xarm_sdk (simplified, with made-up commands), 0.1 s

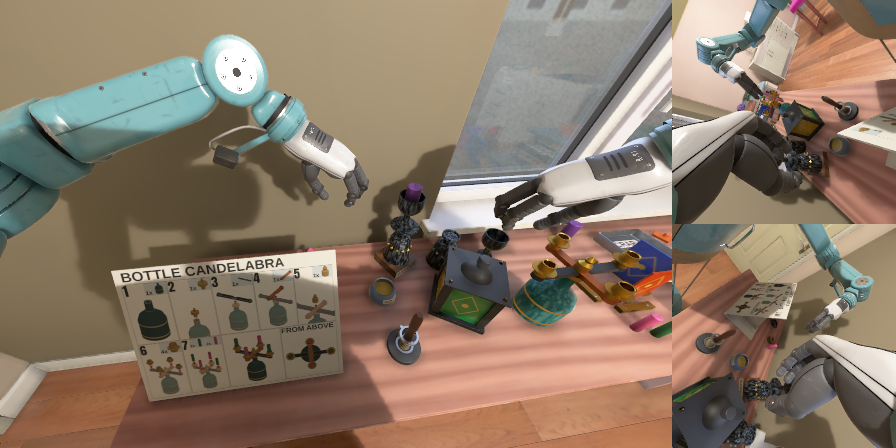R 450 -286 322, 35 -5 -93, 14 99 0, 31, tips 15 24 125, 22 70 126, 4 70 125. L 530 0 312, 31 -12 -94, 29 96 -3, 31, tips 15 -24 124, 21 -70 126, 4 -70 125. Base. Head 0 42. Camera 196 1 546, 74 0 -67, 0 -100 0
right.set_servo_cartesian([450.3, -286.3, 322.0, 180.0, 21.0, 172.0])
right.set_gripper_position(279)
right.move_thumb(14.9, 23.5, 124.8)
right.move_index(21.5, 69.8, 125.6)
right.move_middle(4.0, 70.2, 125.4)
left.set_servo_cartesian([530.4, 0.3, 312.5, -178.3, 19.2, 163.9])
left.set_gripper_position(273)
left.move_thumb(14.7, -24.0, 124.0)
left.move_index(21.2, -69.6, 125.7)
left.move_middle(4.0, -70.1, 125.3)
base.move(0.0, 0.0, 0.0)
head.move(0.0, 41.9)

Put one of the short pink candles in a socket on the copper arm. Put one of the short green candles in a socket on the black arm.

right.set_servo_cartesian([449.7, -287.1, 322.3, 180.0, 21.1, 172.0])
right.set_gripper_position(281)
right.move_thumb(14.8, 23.6, 124.8)
right.move_index(21.6, 69.6, 125.5)
left.set_servo_cartesian([529.6, -0.6, 312.8, -178.4, 19.2, 163.8])
left.set_gripper_position(274)
left.move_thumb(14.6, -24.1, 124.0)
left.move_index(21.3, -69.6, 125.7)
left.move_middle(4.2, -70.4, 125.2)
base.move(-6.5, 31.4, 5.0)
